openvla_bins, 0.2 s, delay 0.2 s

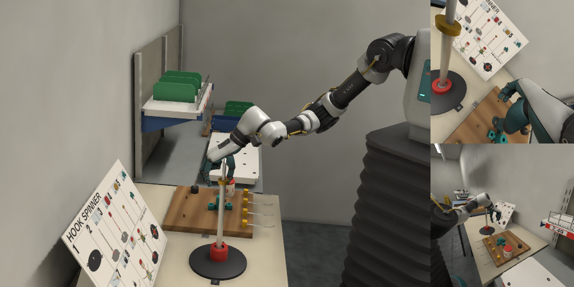R 9 117 1395, -6 92 38, -99 1 -16, 40, tips 15 19 124, 24 74 125, 7 74 125, -10 41 64, -22 40 57. Base. Camera 764, 6 -93 -35

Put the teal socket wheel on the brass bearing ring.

132 137 165 125 136 130 108 128 128 128 128 128 128 128 128 128 128 128 129 128 128 128 128 128 128
